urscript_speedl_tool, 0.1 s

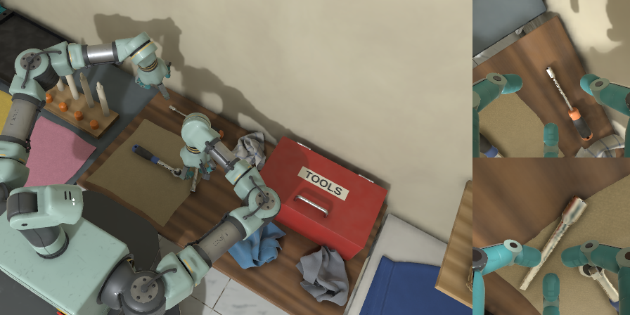R -15 1195 666, 0 100 0, -99 0 12, 24, tips 0 -20 133, 17 10 132, -17 10 132. L -145 1080 920, 16 95 27, 48 -31 82, 69, tips 0 43 146, 37 -21 146, -37 -21 146. Base. Camera 1232, 9 85 52, 99 -10 0

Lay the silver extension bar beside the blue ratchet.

speedl(in_tool([-0.001, 0.002, 0.005, 0.00, 0.00, 0.00]), a=5) # right
rq_move(212) # right
set_thumb([0.000, 0.000, 0.000]) # right
set_index([0.000, 0.000, 0.000]) # right
set_middle([0.000, 0.000, 0.000]) # right
speedl(in_tool([0.000, 0.000, 0.000, 0.00, 0.00, 0.00]), a=5) # left
rq_move(130) # left
set_thumb([0.000, 0.000, 0.000]) # left
set_index([0.000, 0.000, 0.000]) # left
set_middle([0.000, 0.000, 0.000]) # left
set_base([0.000, 0.000, 0.00])
